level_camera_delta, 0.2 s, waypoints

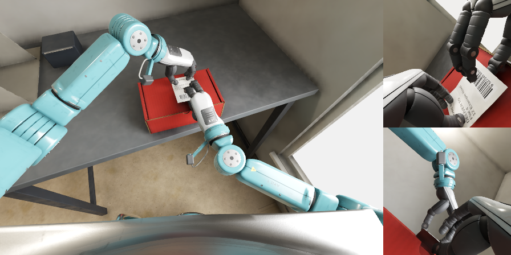R -6 415 353, -33 45 83, -17 -89 42, 18, tips 17 28 125, 22 61 125, 4 61 125. L -35 424 431, -4 98 21, -93 4 -37, 27, tips 23 -28 123, 21 -70 125, 4 -70 125. Base. Camera 1369, 0 86 50, 100 0 0

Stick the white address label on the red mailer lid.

R503500495500500500498t499503500i500500500m500500500 L498507501500500499502t497502501i500500500m500500500 B500500500
